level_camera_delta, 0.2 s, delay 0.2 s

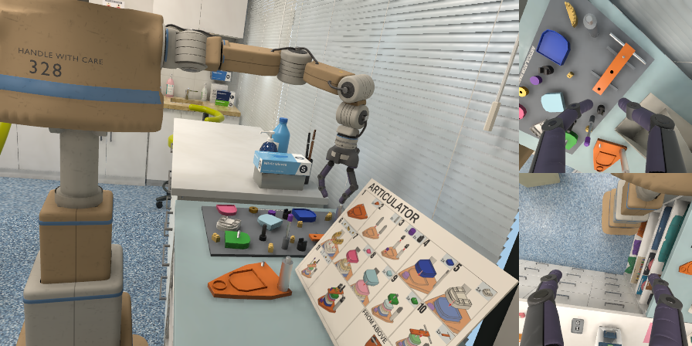R -553 85 677, 0 100 0, 94 0 33, 126, tips 0 -74 146, 0 74 147. L 270 352 998, 0 100 0, 78 0 -62, 37, tips 0 27 146, 0 -26 146. Base. Camera 509, 5 30 95, 99 -15 0

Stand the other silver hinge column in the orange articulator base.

R500500500500500500500 L539525574501450500500t500500500i500500500 B500500500
